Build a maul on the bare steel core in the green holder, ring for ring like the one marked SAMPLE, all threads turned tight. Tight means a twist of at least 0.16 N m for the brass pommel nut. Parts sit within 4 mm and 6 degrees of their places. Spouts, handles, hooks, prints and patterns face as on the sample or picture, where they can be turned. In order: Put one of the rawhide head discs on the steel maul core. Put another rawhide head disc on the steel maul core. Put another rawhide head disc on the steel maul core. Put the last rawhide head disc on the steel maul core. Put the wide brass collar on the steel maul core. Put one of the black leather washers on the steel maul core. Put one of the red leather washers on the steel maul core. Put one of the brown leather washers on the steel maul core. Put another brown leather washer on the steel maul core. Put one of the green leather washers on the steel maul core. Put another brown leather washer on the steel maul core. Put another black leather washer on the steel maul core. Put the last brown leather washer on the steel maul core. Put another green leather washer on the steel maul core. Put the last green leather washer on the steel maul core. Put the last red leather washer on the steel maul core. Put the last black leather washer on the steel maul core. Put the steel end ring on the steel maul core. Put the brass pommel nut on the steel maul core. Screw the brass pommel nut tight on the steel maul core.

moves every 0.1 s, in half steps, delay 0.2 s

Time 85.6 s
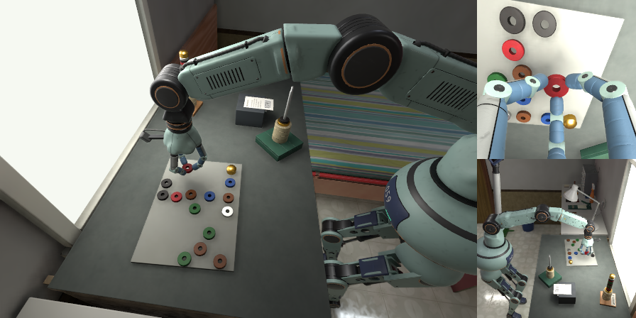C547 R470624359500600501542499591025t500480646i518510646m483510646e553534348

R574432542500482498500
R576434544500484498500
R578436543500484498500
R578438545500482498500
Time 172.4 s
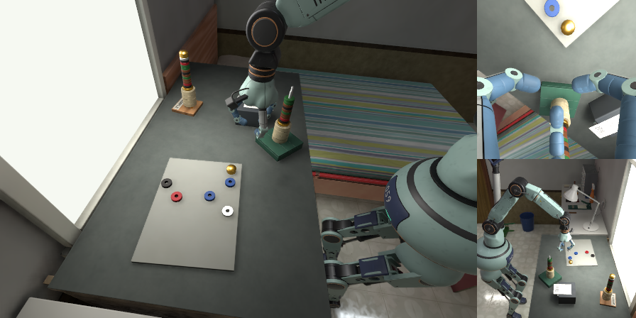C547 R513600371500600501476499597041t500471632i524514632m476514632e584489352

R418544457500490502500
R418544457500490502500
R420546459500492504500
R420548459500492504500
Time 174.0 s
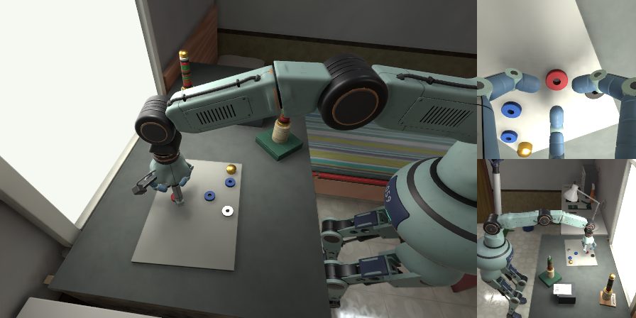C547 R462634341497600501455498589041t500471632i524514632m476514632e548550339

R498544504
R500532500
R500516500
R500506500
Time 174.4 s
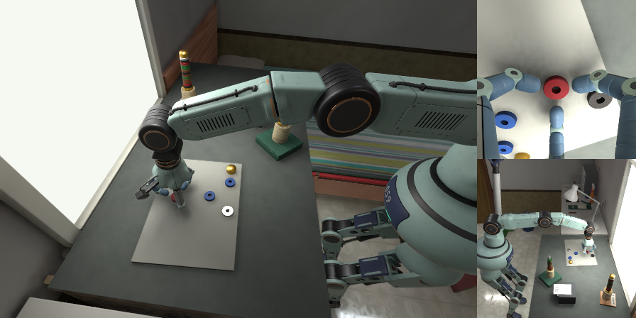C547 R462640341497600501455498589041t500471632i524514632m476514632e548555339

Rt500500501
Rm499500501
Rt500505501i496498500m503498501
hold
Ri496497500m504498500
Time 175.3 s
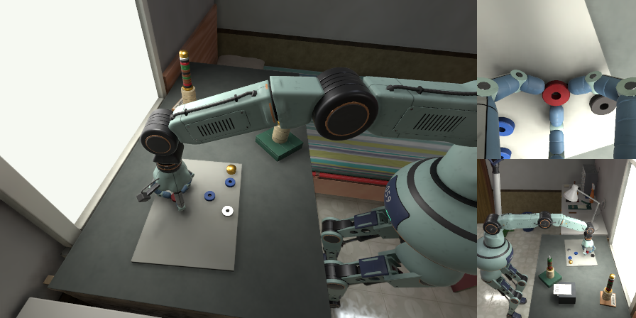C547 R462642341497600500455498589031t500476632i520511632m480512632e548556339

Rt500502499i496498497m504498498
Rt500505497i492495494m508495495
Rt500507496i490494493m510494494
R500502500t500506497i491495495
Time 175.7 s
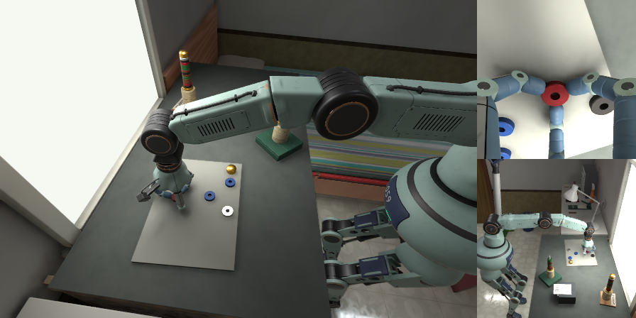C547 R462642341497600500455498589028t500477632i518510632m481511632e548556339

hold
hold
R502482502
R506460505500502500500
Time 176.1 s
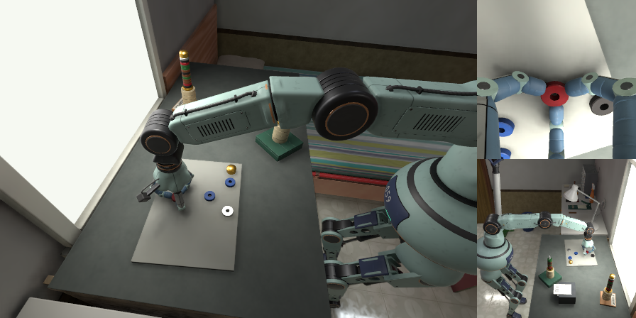C547 R462642341497600501455498589026t500478631i517510631m482510631e548556339

R519438514500504500500
R536426525500506500500
R551424536500508500500
R560428543500508498500
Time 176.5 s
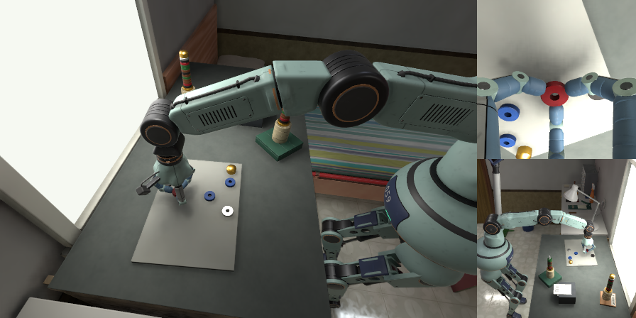C547 R464635343497600501456498590026t500478631i517510631m482510631e549546340

R564434547500508498500
R567436550500510498500
R571438550500510498500
R571442550500508498500
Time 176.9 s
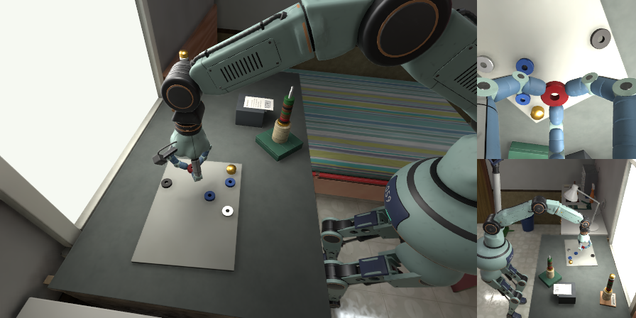C547 R476619352496600501462498592026t500478631i517510631m482510631e558521345

R571444550500508498500
R573444552500508498500
R573448554500508498500
R573450554500510498500
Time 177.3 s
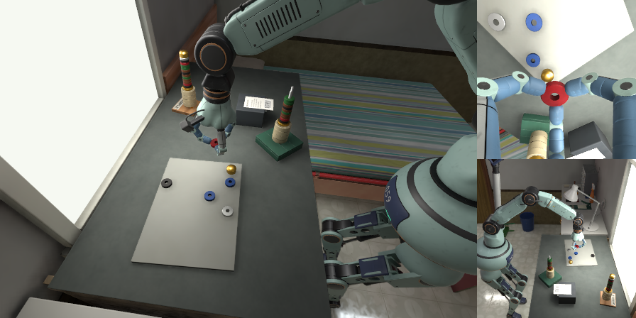C547 R492606363496600501468498595026t500478631i517510631m482510631e570503350

R575452554500510498500
R577454556502508498500
R577456556502508498500
R577458556500508498500
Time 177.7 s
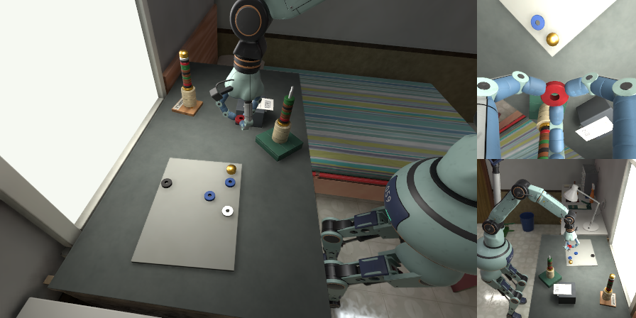C547 R508594376497600501475499597026t500478631i517510631m482510631e583490353

R579462557500510498500
R579466557500510498500
R577474556500508498500i492494495
R575480554500508500500
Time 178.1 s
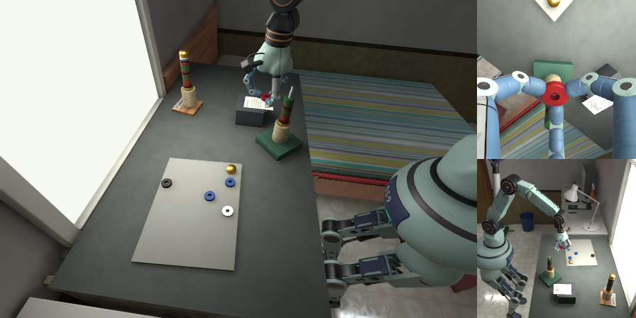C547 R525585389497600501482498598026t500478631i517510631m482510631e596482355

R562490547502508500500
R547498534
R526500518500502498500
hold
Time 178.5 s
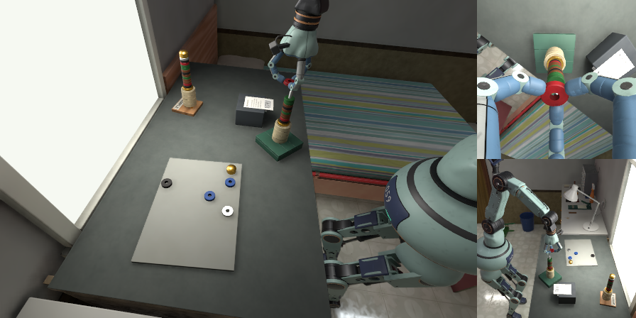C547 R541581400496600501488498599026t500478631i517509631m482510631e606477356

hold
hold
R498510502
R496520504
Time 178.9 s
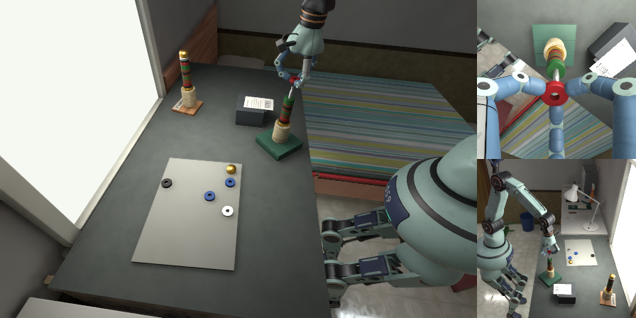C547 R544581403497600501489499599026t500478631i517509631m482510631e607477356

R498520502
R498516500
R500514500502500500500
R500516500
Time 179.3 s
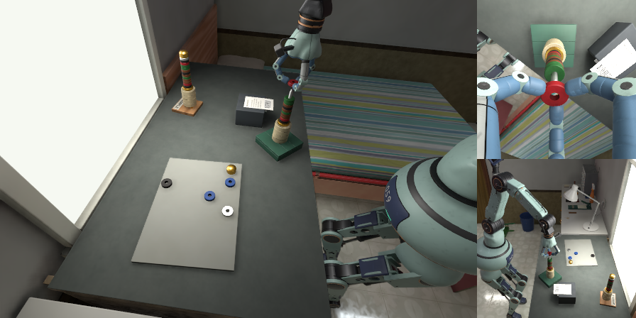C547 R544584403497600501489499599026t500478631i517509631m482510631e605478357

R500526500
R500536500
R500536500
R500528500
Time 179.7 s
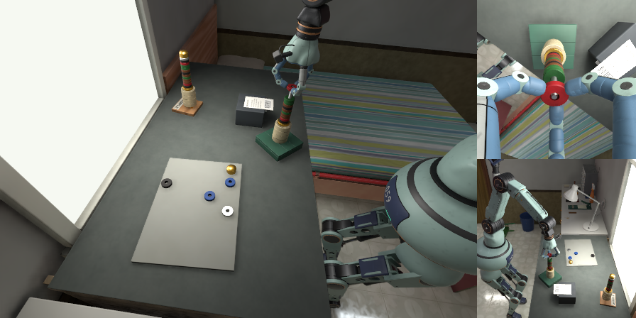C547 R544588403497600502489498599026t500478631i517509631m482510631e604479358

R500516500
R500506500
Ri492495496m509494494
R500502500
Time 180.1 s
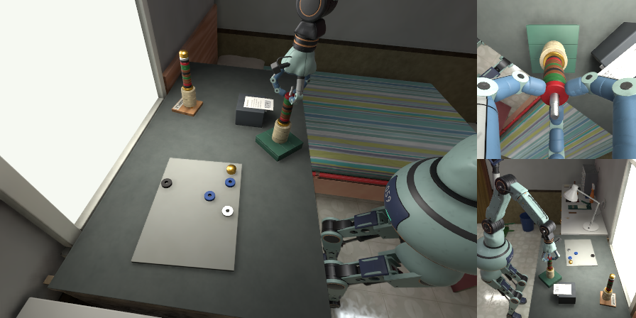C547 R544594403498600502489498599026t500478631i517509631m482510631e601480360

Rt500504498i494496497m507495496
R500500500t500502500i498499499m502498499
Rt500499500i501500500m499501500
R500498500t500497500i503502500m497502500
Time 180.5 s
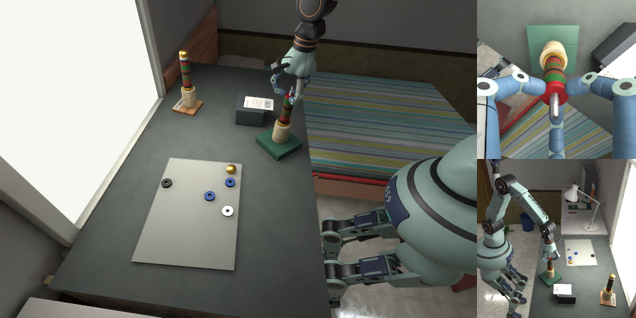C547 R544594403497600502489498599026t500478631i517509632m482510631e601480360

R500494500t500495500i504502500m496503500
R498482500t500494500i507504500m495503500
R490470503t500497501i505503501m496502501
R460470505500498500500
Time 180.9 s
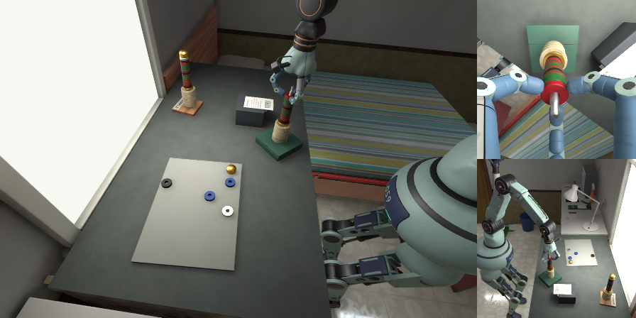C547 R543593403497600502489498599032t500475632i520511632m479512632e601480359

R428478504
R409496490500494502500
R405514472500492504500
R408526462501490506500
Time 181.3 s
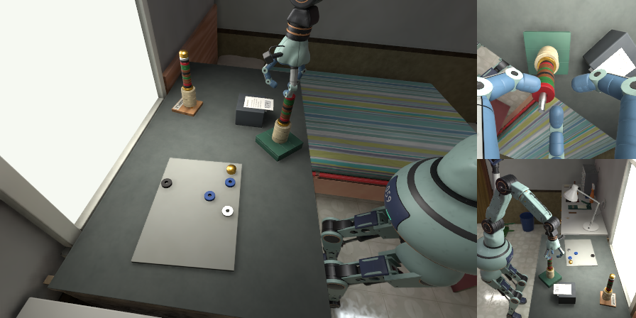C547 R535587404498600502488498599040t500471633i524514633m476514632e599482360

R410532456501490506500
R414534453501490506500
R416536451501490506500
R417540449501490506500
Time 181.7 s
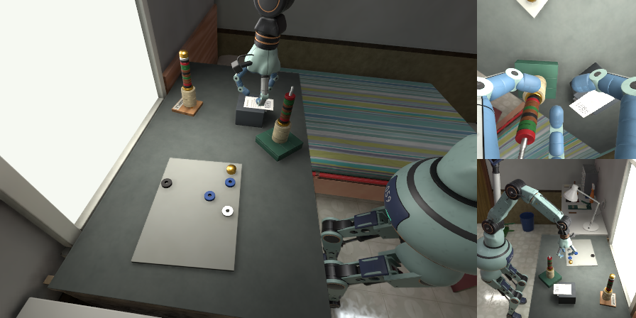C547 R515592396495600502481497598040t500472633i524514633m476514632e587489360

R419542447501492506500
R421542447501492506500
R421544447501490506500
R421546447501490506500
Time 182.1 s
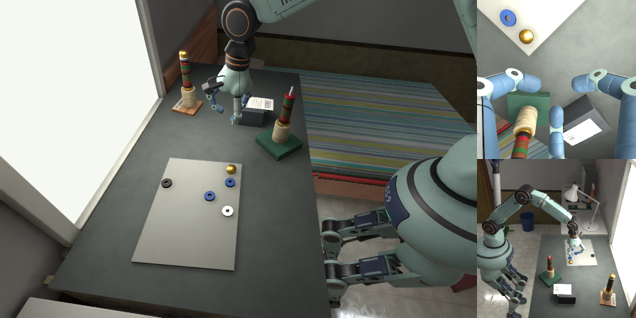C547 R497601384491600502474496597040t500472633i525514633m476514632e575499358

R425546448501490506500
R427548448503490508500
R425552448503490508500
R427554448501492506500
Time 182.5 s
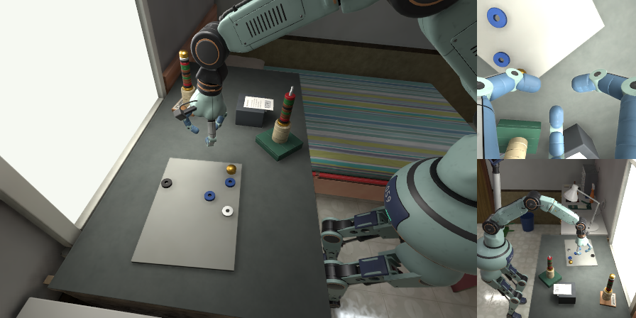C547 R480611372488599502467494594040t500472633i525514633m476514632e564512354

R429556450501492506500
R432556456503490506500
R438556459503492506500
R451550468500494504500
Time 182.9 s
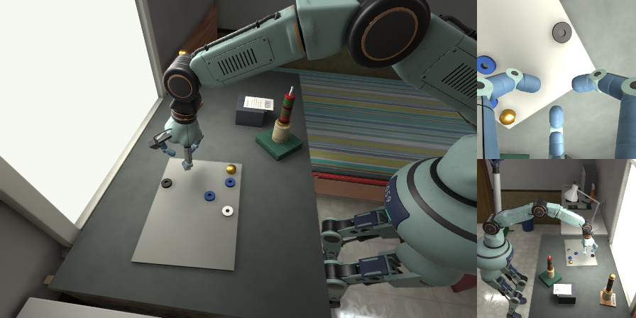C547 R464622360484599502461492592040t500472633i525514633m476514632e554529349

R466538481500494504500
R481522492
hold
hold
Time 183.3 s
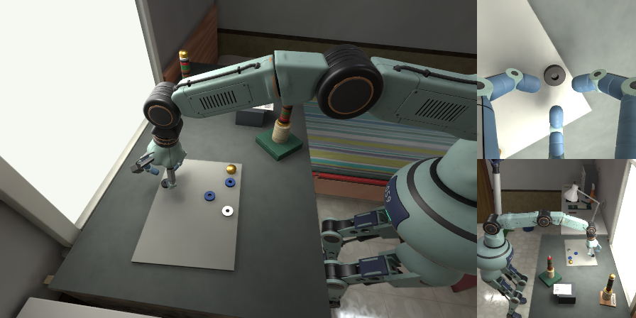C547 R453633353482598502457490590040t500472633i525514633m476514632e549550345

hold
R500520502
R500538502
R500540500
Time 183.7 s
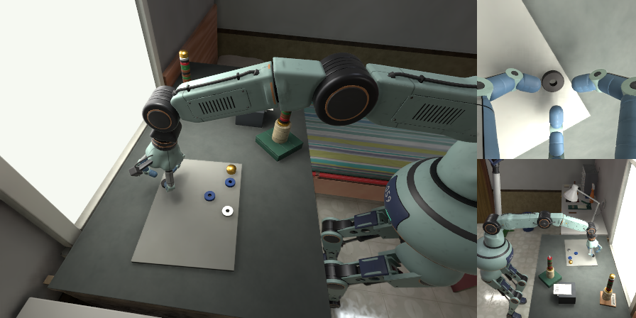C547 R452634353481598502456490589040t500472633i525514633m476514632e548552345

R498530500
R498516500
hold
hold
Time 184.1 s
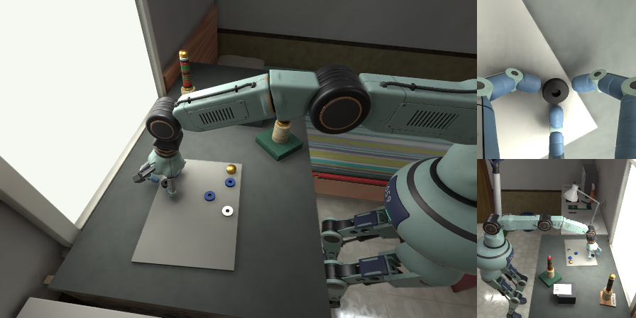C547 R452641353481598502456490589040t500472632i525514633m476514632e548558345

Rt500506501i495498500m504498501
hold
Ri495498500
Rt500503500i495497499m504497500
Rm504497500
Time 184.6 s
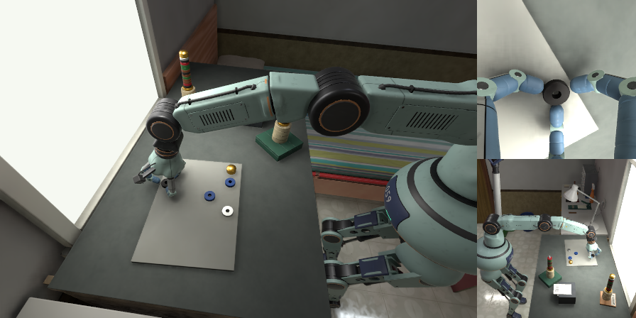C547 R452642353481598502456490589033t500476632i521512633m479513632e548559345

Rt500502500i496497500m504497500
R500504500t500500499i497498498m503498498
Rt500503498i492496495m507496496
Rt500506496i489494492m510494493
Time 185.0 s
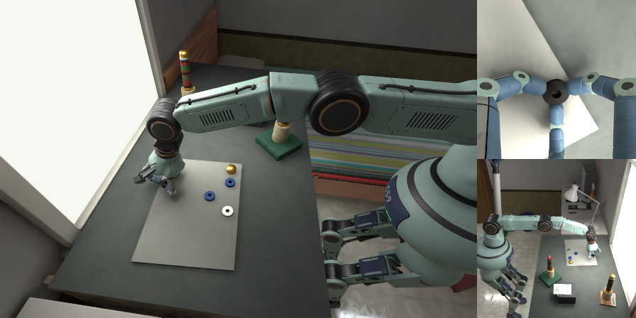C547 R452642353481598502456490589027t500479632i518510633m481511633e548559345

Rm509495494
Ri491494494
hold
hold
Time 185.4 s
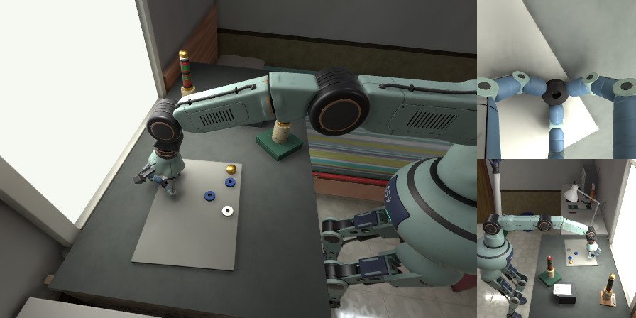C547 R452642353481598502456490589026t500478631i517510632m482510632e548558345

R502484502
R508462505
R523438512500504500500
R542426520500506500500
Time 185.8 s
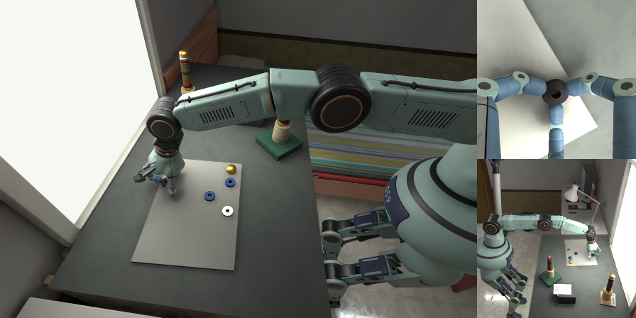C547 R452639353481598502456490589026t500478632i517510632m482510632e548557345

R557424529500508500500
R567430534500510498500
R571434536500508498500
R575438538500508498500
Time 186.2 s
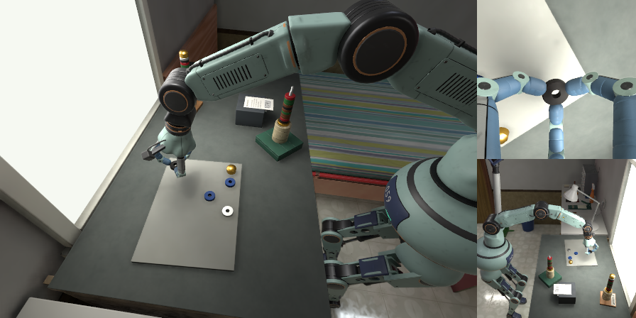C547 R462624359480598503461489591026t500478632i518510632m482510632e553532347

R578440541500510498500
R578442541500510498500
R580444541500508498500
R580446541500508498500
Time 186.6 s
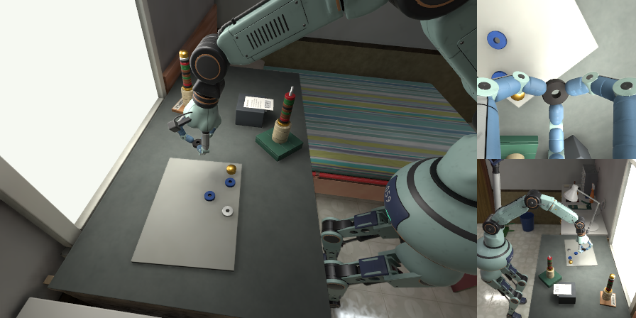C547 R479610368480598504467489594026t500478632i518510632m482510632e565509351

R582450541500510496500
R582450543500510498500
R582452543500508498500
R584454543500508498500
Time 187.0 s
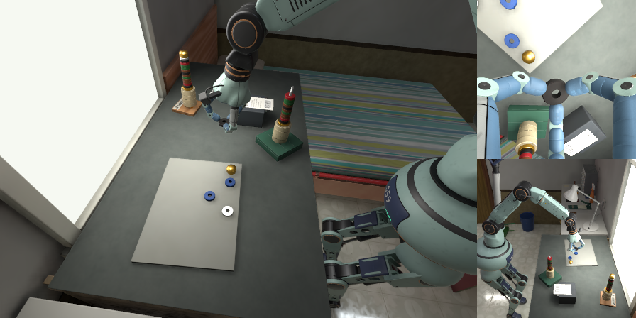C547 R497598377481598505474490596026t500478632i518510632m482510632e579494353

R584458545500510498500
R584460545500510498500
R588462547500508498500
R590466546502508498500
